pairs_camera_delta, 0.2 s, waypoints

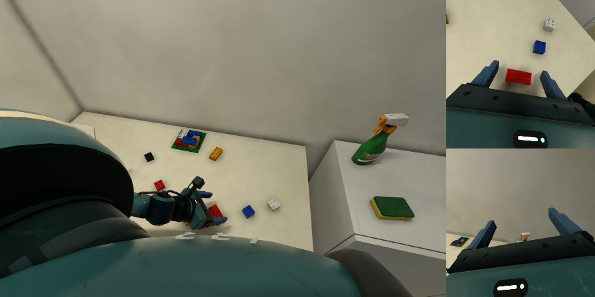R 431 -98 115, 10 -69 72, 95 -14 -28, 110. L -25 190 631, 61 21 76, 50 64 -58, 87. Base. Head 33 48. Camera 1400, 0 -67 -74

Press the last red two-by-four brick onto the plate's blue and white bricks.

R: position x=+0 y=+0 z=+0 | L: position x=+1 y=+5 z=+4 | base forward=+0 left=+0 turn_left=+0.0 | head pan=+0.1 tilt=+0.0
